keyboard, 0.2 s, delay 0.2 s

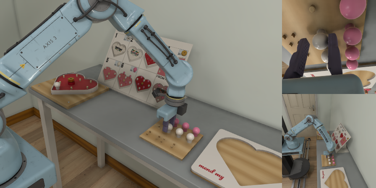R 138 467 664, 0 100 -1, 62 1 79, 34. Base. Camera 1303, 3 47 88, 100 -6 0

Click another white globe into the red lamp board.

> x34
